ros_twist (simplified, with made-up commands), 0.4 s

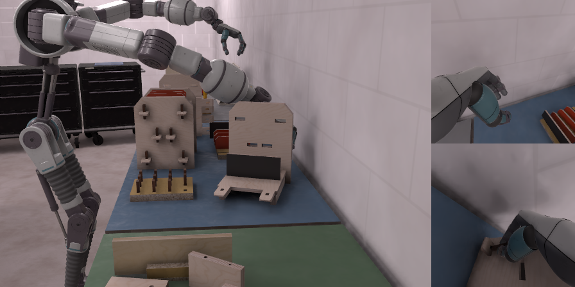R 897 -474 95, -23 -60 -77, 88 -46 9, 0, tips 23 47 153, 24 70 154, 9 56 79. L 811 357 416, 0 -47 -88, -100 2 -1, 42, tips 21 -27 153, 34 -89 154, 9 -89 154. Base. Camera 555 -2007 565, 6 96 -26, 100 -7 -1

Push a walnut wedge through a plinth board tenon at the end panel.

right_twist: {linear: {x: -0.001, y: 0.000, z: -0.007}, angular: {x: 0.00, y: 0.00, z: 0.00}}
right_gripper: {position: 0.000}
right_thumb: {thumb_x: 0.000, thumb_y: 0.000, thumb_z: 0.000}
right_index: {index_x: 0.000, index_y: 0.000, index_z: 0.000}
right_middle: {middle_x: 0.000, middle_y: 0.000, middle_z: 0.000}
left_twist: {linear: {x: 0.000, y: 0.000, z: 0.000}, angular: {x: 0.00, y: 0.00, z: 0.00}}
left_gripper: {position: 0.042}
left_thumb: {thumb_x: 0.000, thumb_y: 0.000, thumb_z: 0.000}
left_index: {index_x: 0.000, index_y: 0.000, index_z: 0.000}
left_middle: {middle_x: 0.000, middle_y: 0.000, middle_z: 0.000}
cmd_vel: {linear: {x: 0.000, y: 0.000}, angular: {z: 0.000}}
